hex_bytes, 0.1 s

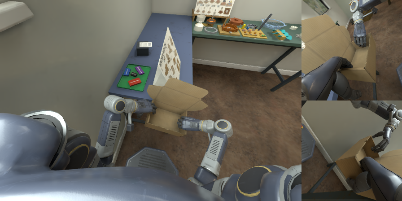R 202 645 221, -15 90 42, -98 -17 3, 2, tips 18 39 122, 19 57 126, 4 55 126, -12 53 122, -30 51 110. L -26 547 251, 2 99 11, -94 5 -33, 72, tips 15 -3 125, 21 -90 126, 4 -90 125, -11 -96 121, -31 -87 110. Base. Head 12 57. Camera 1357, 0 84 54, 100 0 0

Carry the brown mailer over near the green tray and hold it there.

8058077FE80C80C7FEFFF80080080080080080080080080080080080080080080080080080080080080040A8008008008008008008008008007FE8138008057EE7F4800800800800800
